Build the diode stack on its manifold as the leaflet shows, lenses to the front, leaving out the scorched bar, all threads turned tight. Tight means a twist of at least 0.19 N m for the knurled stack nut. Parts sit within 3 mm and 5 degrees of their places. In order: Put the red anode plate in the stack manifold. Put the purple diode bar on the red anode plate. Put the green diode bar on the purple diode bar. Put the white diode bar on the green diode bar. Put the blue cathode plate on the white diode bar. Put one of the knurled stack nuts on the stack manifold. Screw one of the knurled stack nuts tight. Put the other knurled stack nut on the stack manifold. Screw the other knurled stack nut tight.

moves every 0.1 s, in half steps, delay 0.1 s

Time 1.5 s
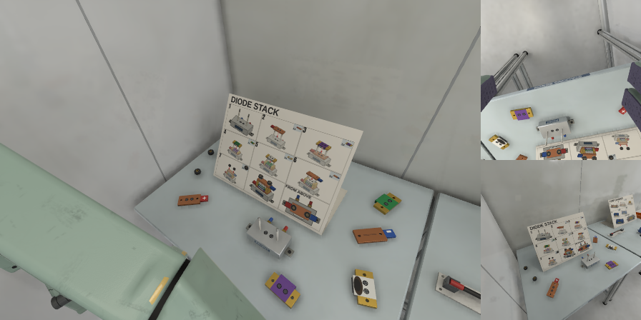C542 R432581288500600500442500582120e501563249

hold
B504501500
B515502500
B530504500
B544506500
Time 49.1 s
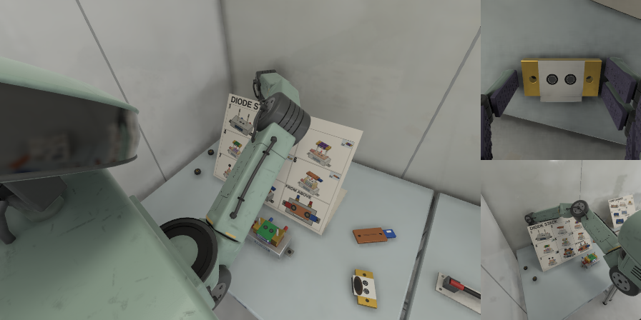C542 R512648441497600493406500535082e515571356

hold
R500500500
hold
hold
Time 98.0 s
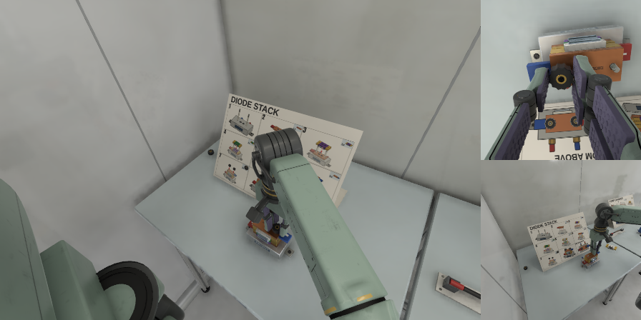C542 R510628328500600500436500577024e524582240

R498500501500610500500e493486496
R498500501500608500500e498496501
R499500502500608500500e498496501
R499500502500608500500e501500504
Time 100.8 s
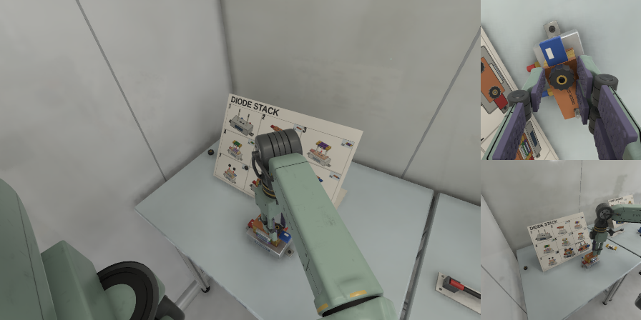C542 R510628328500600500414500448032e520576239

hold
R500500500500454500500
R500500500500406500500
R501502502500384500500e536566517
R501502502499382498500e525546514
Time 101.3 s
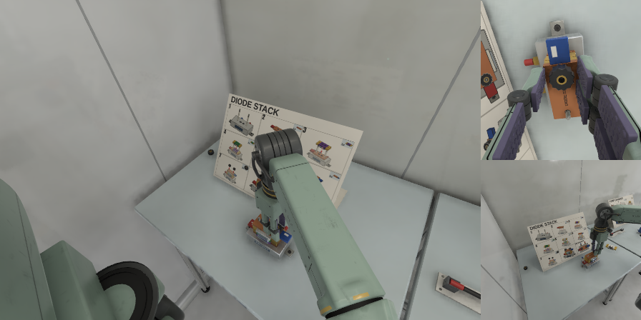C542 R510628328500600500434500425032e523580240

R498500501499384498500e508514508
R498500501500382500500e500498500
R500500500500386500500e498494499
R500500500500384500500e502506501
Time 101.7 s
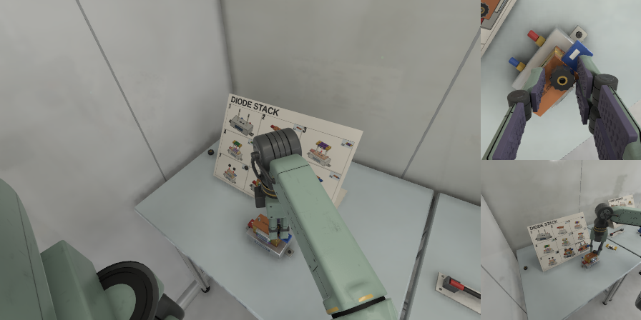C542 R510628329500600500512500401032e526586242

R499500498500382500500e500502500
R500500500500382500500e497494497
R500500500500384500500e499498498
R500500500500384500500e500500500
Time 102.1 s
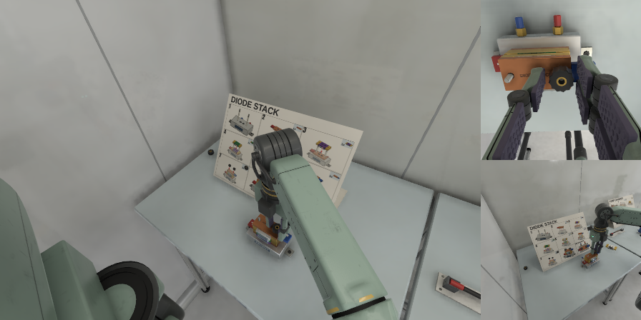C542 R510628328500600500582500442032e525586241

R500500500500382500500e504510501
R500500500500384500500e502504499
R500500500500382500500e497494497
R499500498500384500500e498496499
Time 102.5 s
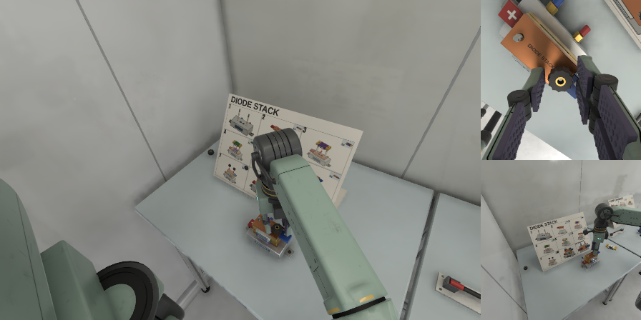C542 R510628329500600500598500521032e526587242

R499500498500384500500e500502500
R500500500500384500500e502504499
R500500500500384500500e500500500
R500500500500382500500e499498498
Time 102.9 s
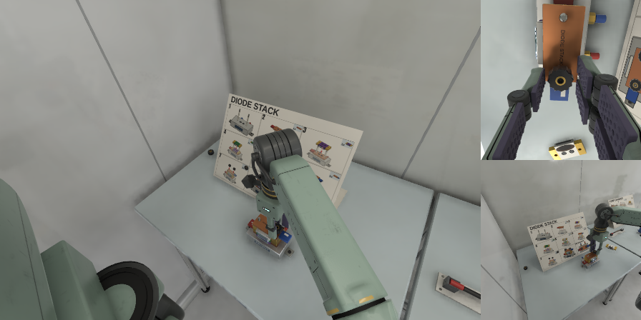C542 R510628328500600500551500586032e526587242

R500500500500382500500e498496499
R502500499500384500500e502506501
R502500501500384500500e501500502
R501500502500382500500e498492499
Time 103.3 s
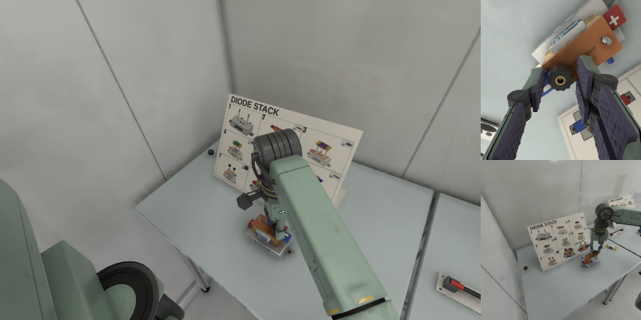C542 R510628328500600500470500595032e526587241

R500500500500384500500e500500500
R500500500500392500482
R500500500500426500500
R500500500500466500500
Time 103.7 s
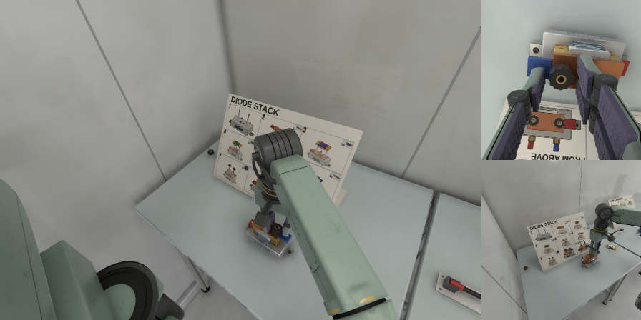C542 R510628328500600500410500544032e527588242

hold
hold
hold
hold
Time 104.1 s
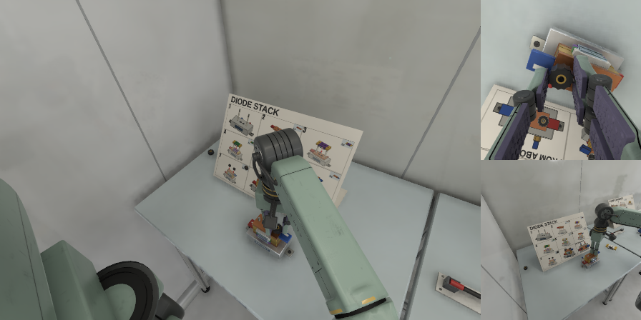C542 R510628328500600500404500529024e528591243

R500500500500542500500
R500500500500586500500e477450485
R500500500500606500500
R500500500500606500500
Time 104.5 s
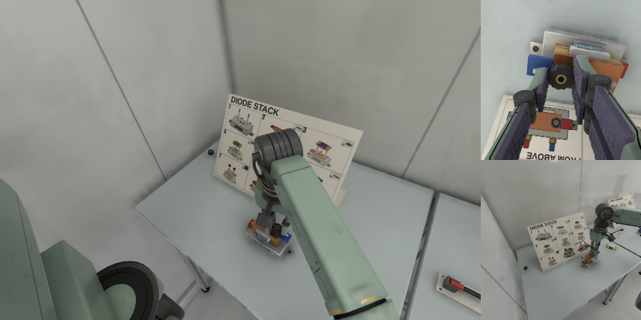C542 R510628328500600500417500556024e526587241

R500500500500608500500e479460491
R498500501500606500500e486474495
R498500501500606500500e498496501
R498500501500608500500e499496502
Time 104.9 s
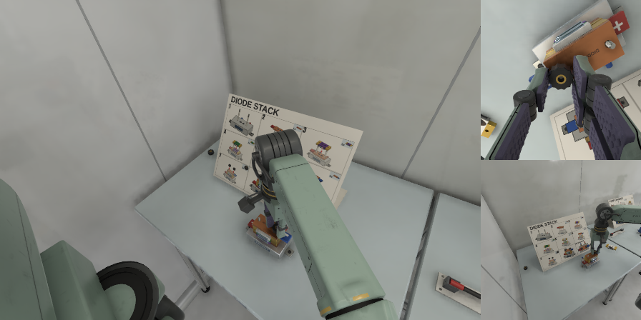C542 R510628328500600500478500598024e521578239

R499500502500606500500e501498502
R499500502500608500500e501498504
R499500502500606500500e503502503
R499500502501606502500e503504503
